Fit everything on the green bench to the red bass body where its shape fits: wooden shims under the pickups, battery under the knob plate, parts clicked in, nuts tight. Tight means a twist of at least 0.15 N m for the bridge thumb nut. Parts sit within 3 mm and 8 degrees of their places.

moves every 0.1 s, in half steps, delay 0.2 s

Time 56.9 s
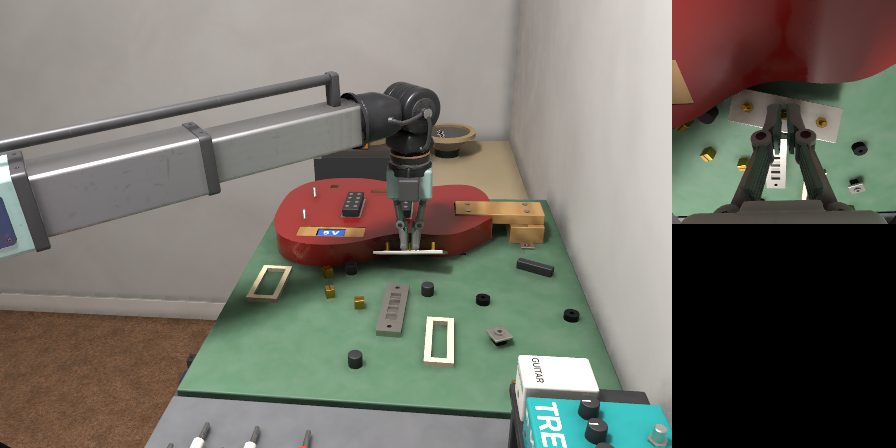C526 R524613472500600500599500486005e502558460

R380442554501488503500
R368460560503488504500
R375478554499488502500
R390494546
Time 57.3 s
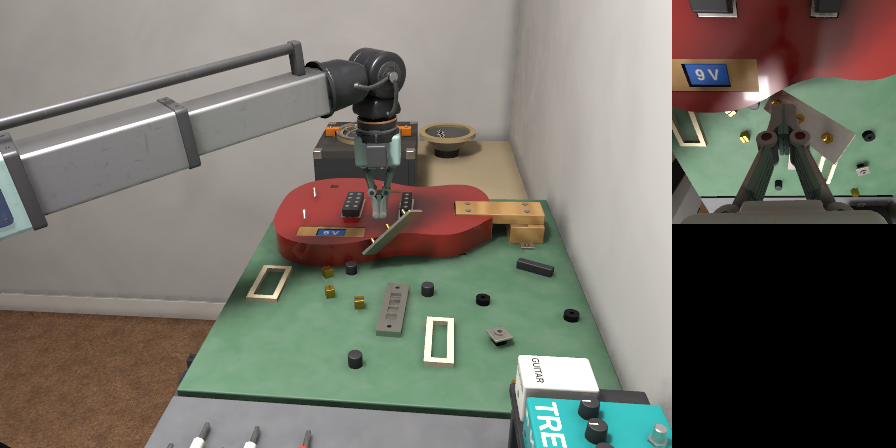C526 R508603480501600500600499492000e487548466

R419506537500494500500
hold
hold
hold
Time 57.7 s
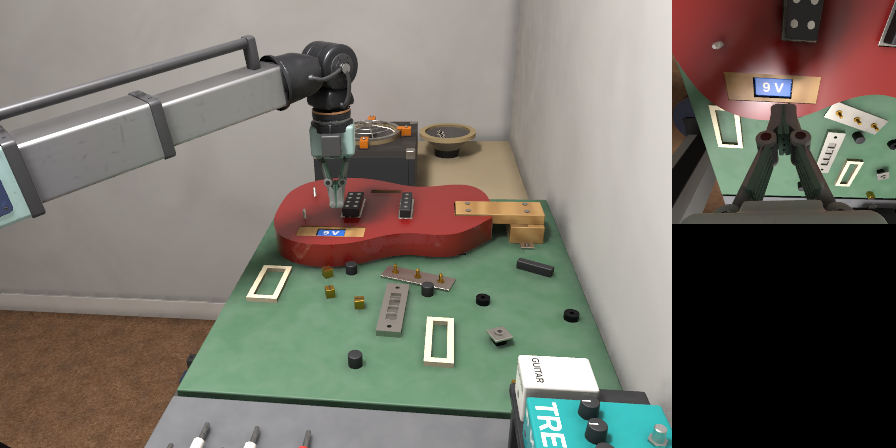C526 R493603486501600499600499496000e473548471

hold
R506492496
R517486488499500502520
R541484473
R564488457
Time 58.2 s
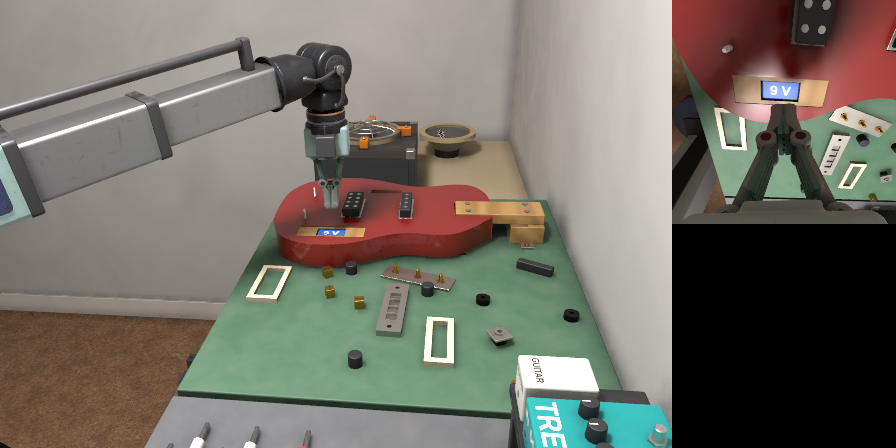C526 R493602486500600500600500496000e473548471

R589500442
R603510431
R610524426
R612536426
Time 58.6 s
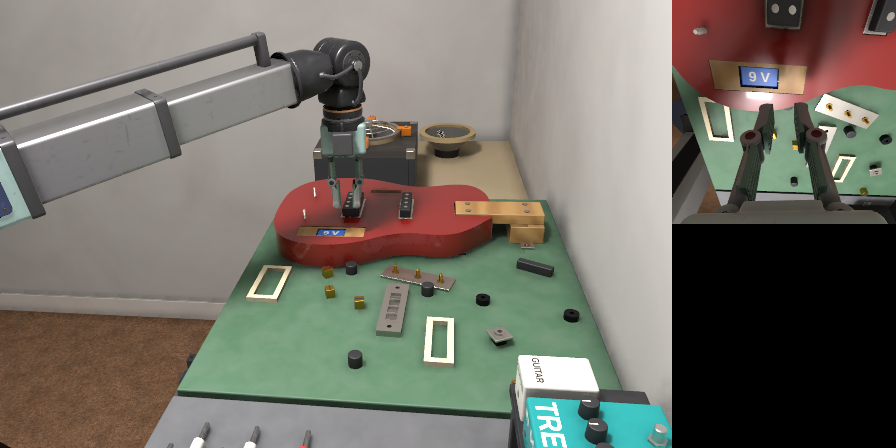C526 R503601479500600499600500496020e485547464

R606548430
R596560437501500498500
R571564452
R548564467
